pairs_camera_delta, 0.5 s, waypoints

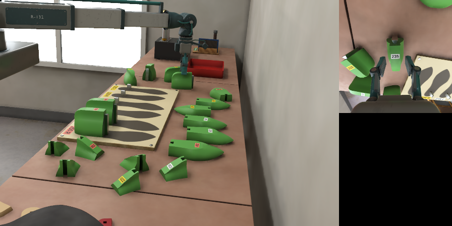R 66 -199 1789, -5 94 34, 8 34 -94, 49. Camera 493, 5 -94 -33

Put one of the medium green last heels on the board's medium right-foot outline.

position x=-1 y=+10 z=+4 grip=-40
